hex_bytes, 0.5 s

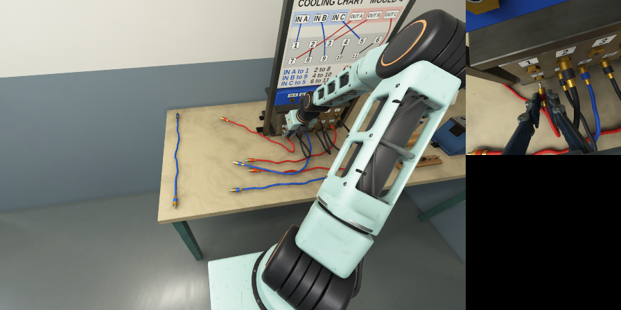R 253 628 643, -6 91 40, 99 0 15, 15. Base. Head -9 50. Camera 690, 0 77 64, 100 0 0

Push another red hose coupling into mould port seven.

94E7FF8697EB877806FFA7FC8007FE800800
